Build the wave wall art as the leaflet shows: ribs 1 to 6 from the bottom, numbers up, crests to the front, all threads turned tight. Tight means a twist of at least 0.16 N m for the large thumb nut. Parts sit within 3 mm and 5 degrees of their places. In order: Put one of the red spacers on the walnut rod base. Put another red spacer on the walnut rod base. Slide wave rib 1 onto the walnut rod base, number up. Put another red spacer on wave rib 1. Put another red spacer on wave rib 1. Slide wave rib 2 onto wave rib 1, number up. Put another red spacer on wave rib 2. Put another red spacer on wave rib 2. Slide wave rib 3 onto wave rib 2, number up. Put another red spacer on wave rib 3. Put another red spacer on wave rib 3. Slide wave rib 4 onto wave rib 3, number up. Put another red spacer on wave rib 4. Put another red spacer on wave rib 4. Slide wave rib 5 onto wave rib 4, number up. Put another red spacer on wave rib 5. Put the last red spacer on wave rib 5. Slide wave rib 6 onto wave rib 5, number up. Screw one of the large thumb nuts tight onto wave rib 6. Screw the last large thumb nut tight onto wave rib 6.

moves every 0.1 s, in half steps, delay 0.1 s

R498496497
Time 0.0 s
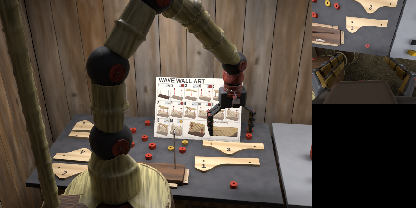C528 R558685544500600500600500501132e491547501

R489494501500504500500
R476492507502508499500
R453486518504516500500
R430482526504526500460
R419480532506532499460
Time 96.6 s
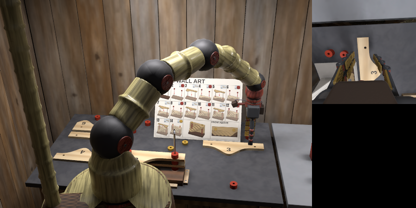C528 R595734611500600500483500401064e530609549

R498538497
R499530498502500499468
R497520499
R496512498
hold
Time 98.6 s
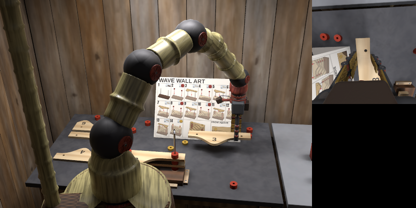C528 R575724605501600501483501401046e519591545

R421430471
R420432472
R419434470
R419434470
R419436468
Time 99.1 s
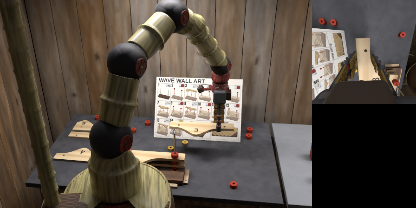C528 R554706598501600501483501401046e504571536

R418436466
R418438466
R417442462497500502500
R416446461
R415450459
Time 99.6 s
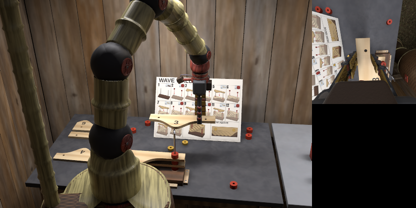C528 R532691589502600500483500401046e487556524

R414454454
R415464447
R415474443
R422488443
R434498448
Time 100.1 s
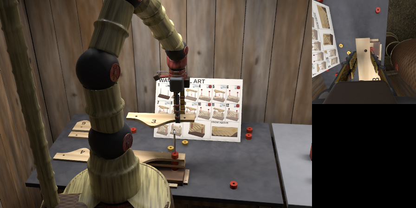C528 R507682575502600500483500401046e470545505

R452502460
R472500475
R489500488
hold
R501496497499500503500
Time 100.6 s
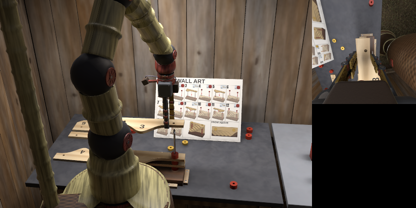C528 R500684569501600499483500401046e466544500

hold
R499496498
hold
hold
R500498500
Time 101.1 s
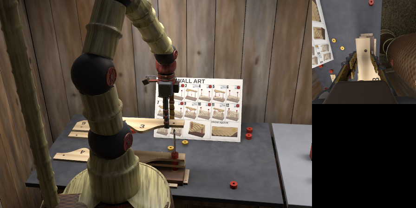C528 R500683569500600499483499401046e466544500

hold
hold
hold
R499502498
R500506500
R500508500
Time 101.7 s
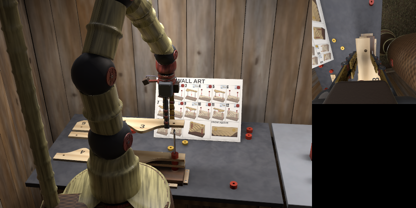C528 R500684569500600499483499401046e467544501

R500508500
R500508500
R499510498
R499512498
R499516498
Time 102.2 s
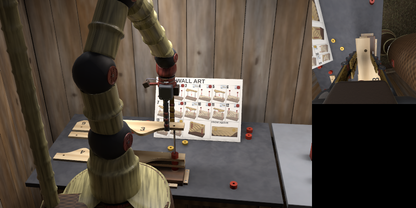C528 R500688570500600499483499401046e468545504

R499528498
R499546498502500499500
R499564498
R499576498
R499580498
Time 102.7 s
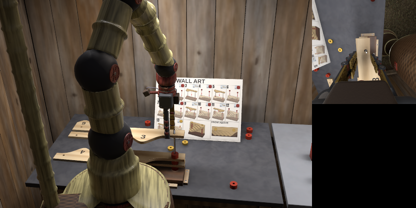C528 R500698570500600499484499401046e471549510

R499572498
R499554498
R499536498502500499516
R499516498
hold
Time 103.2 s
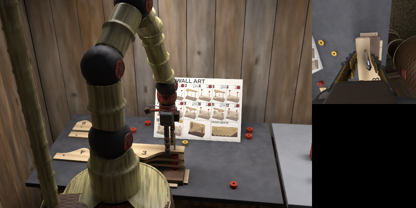C528 R500716570501600499484499401046e477557522

hold
R500498496
hold
hold
hold
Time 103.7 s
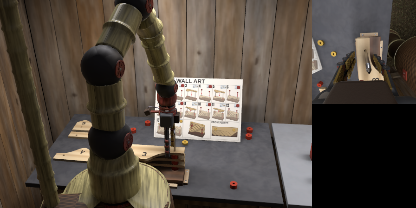C528 R500717570501600500484500401062e477558522

R501490497
R507480496
R525460488
R547446478501500502486
R572448468501498502500
R588466461
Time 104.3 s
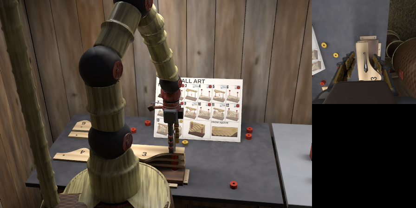C528 R508708567500600501484501401062e478553514

R595490460
R596512459499498498500
R593530461
R587542460498498497500
R584550462498498497500
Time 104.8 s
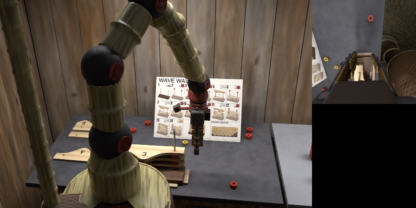C528 R531709557499600501486501401048e489555513

R582556463
R579560464499498498500
R575562466
R569560468501498497500
R561554470
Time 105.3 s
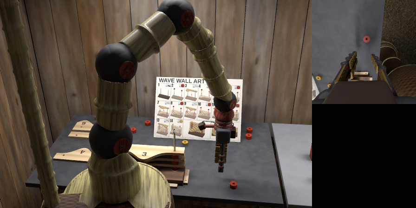C528 R553725548499600500487500401048e508567515

R545538479500498496500
R527522487
R510508494
hold
hold
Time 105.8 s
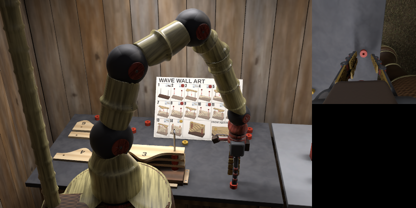C528 R564734543500600500488500401048e518575515

R497498499500500500500
hold
R499500498
R499514498
R498530501
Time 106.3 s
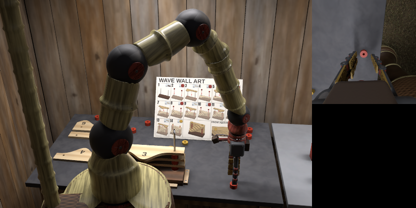C528 R564735543500600500488500401048e519576516

R498536501
R500532500502500499468
R498524497
R498512497
R499502498
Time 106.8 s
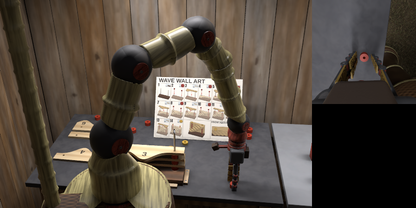C528 R564744543500600500488500401048e522582518

hold
hold
hold
hold
hold
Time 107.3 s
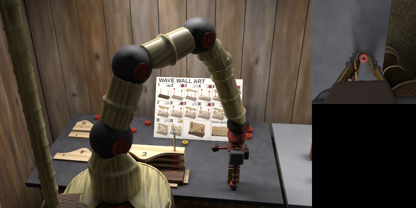C528 R564744543500600501488501401028e522582518

R497484499
R494468501
R484442504
R473422509
R461410516
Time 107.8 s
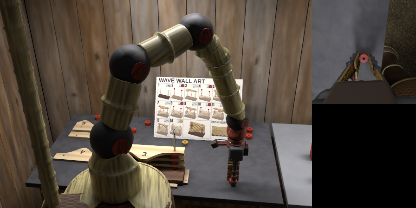C528 R563738544500600501488501401027e519577517

R451410519498502501500
R447412523
R445416524
R440418525
R436420525
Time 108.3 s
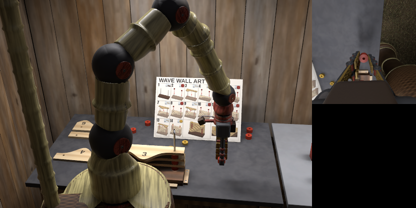C528 R550715550501600500488500401027e501561513

R431422525
R430424526501502502500
R427428530
R423434530
R418442530
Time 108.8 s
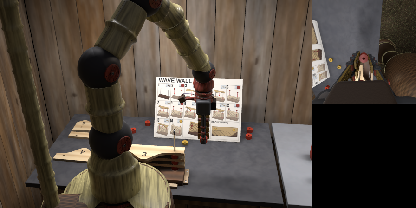C528 R530693558502600500487501401027e479548504

R415452528
R416466527
R422480524
R441492517
R465498511
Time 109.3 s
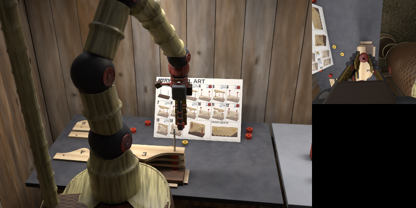C528 R509684566502600500487501401027e468544500

R483500503
hold
hold
hold
R499502498
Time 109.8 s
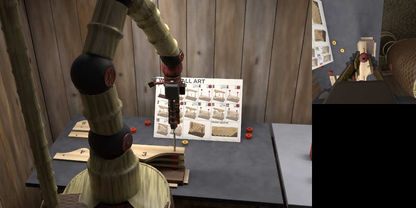C528 R506684567500600501487501401027e468544500

R499508498
R499512498
R500512500
R499512498
R501514497
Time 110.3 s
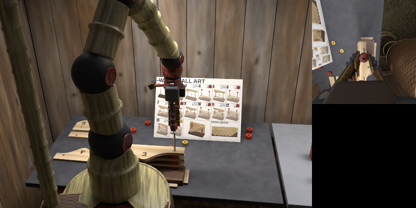C528 R506687567500600500487500401027e469545502

R500524496
R499538498
R499556498
R499570498
R499574498
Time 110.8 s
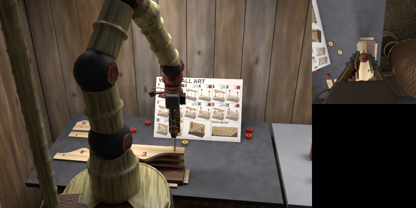C528 R506699567500600500487500401027e474550511

R499566498
R498550497
R498534497503502501519
R498516497
hold
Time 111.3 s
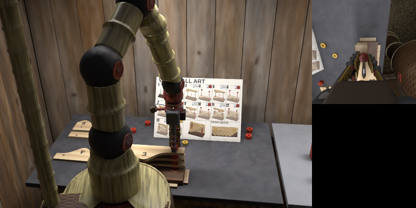C528 R506713567500600500486500401027e479556518

hold
hold
hold
hold
hold
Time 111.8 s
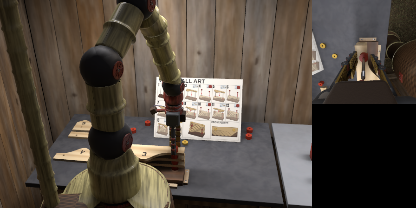C528 R506714567500600501486501401046e479556519

R497490499
R491480500
R473460509
R453444518
R436442537
R428454555
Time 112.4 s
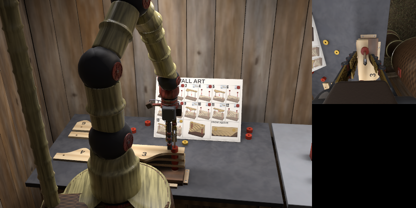C528 R501707569500600501486501401046e474552514

R429474573498502501500
R435494583498502501503
R441510586
R446520588
R451526588
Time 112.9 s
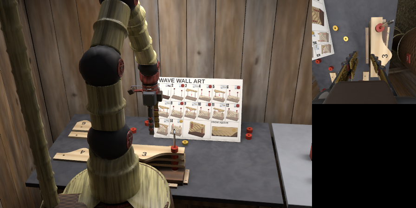C528 R483702589501600500485500401046e466553523

R456532589502502503500
R459536590
R463540588503502501500
R464544587
R465546589
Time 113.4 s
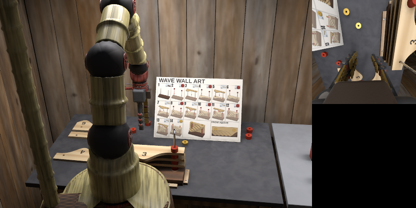C528 R470712616501600499484499401049e462568547

R467546588
R469548587503502501500
R469550587
R469550587
R472546580
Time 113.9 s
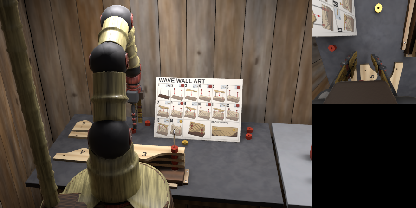C528 R462726640501600499483499401049e458586566

R476540571
R483528551
R489516529
R496504514
hold
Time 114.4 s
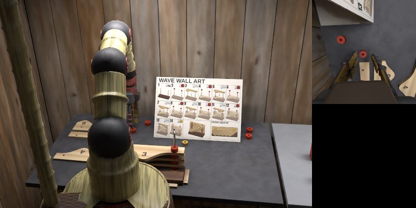C528 R457734655501600499483499401049e456597573

R502496499501502502500
hold
R502498499
hold
hold
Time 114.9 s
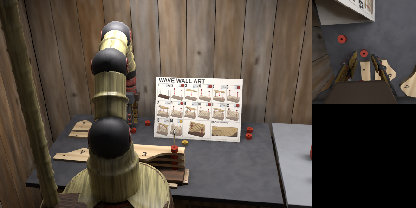C528 R456734655500600500482500402049e456598574

R504496495
hold
hold
hold
R503514498
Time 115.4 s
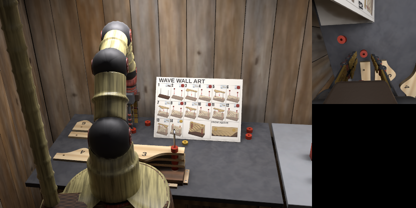C528 R457734655500600500482500402049e456598574

R504532500502500499500
R503540498
R502532499502500499467
R501522497
R501514497
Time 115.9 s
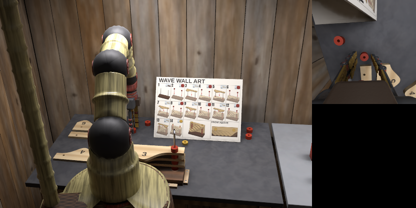C528 R457742655500600500482500402049e456603576

hold
hold
hold
hold
hold
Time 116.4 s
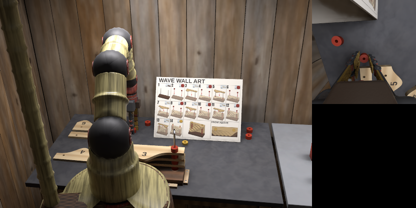C528 R457744655501600501482501402028e456604576

hold
R502490495
R501480490
R500454472
R498430453
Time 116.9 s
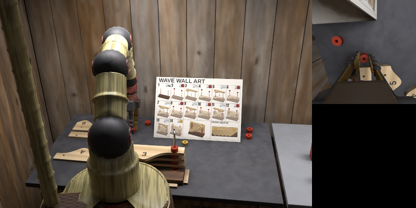C528 R457742654501600501482501402027e456599574

R498416439
R498414432
R497418430
R497420430
R498422428
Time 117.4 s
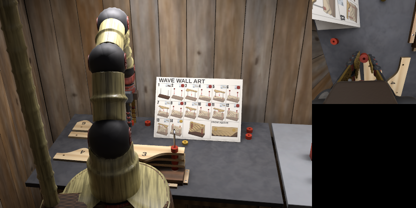C528 R456721637501600502482502402027e456577557

R498422423
R498422420
R500424419
R501428417
R501432417
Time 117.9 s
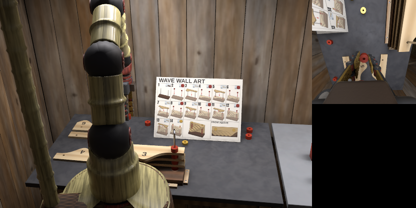C528 R455702619501600502482502402027e455561540

R502436414
R503442408
R506452402
R508462401
R510476405
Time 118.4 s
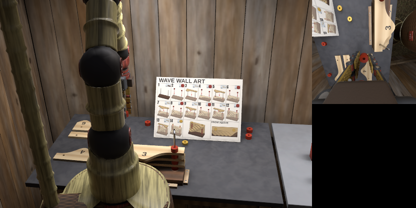C528 R455686592501600502482502402027e456546510

R511488413
R510498437
R506500462
R504500482
hold
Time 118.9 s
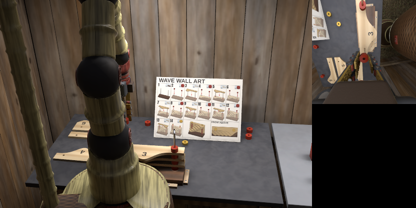C528 R457684576501600501482501402027e456543499

hold
hold
R502504499501500502500
R502510499
R502514499
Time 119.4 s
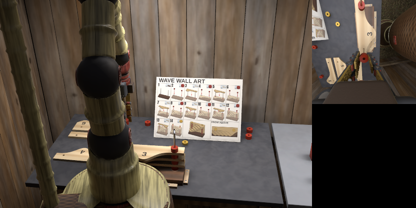C528 R457685575500600501482501402027e456543499

R502512499502500499500
R501514497
R502516496
R502524496
R502536499
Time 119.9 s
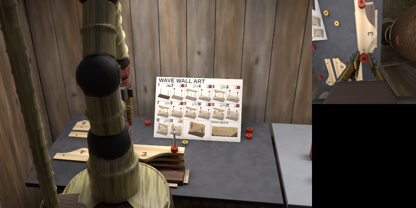C528 R457690576501600501482501402027e456545502

R502556499
R501572497
R501572497
R502564496
R502550496
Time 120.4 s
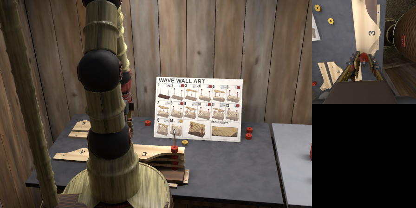C528 R457706576500600501482501402027e456551515

R502534496503500501519
R502516496
hold
hold
hold
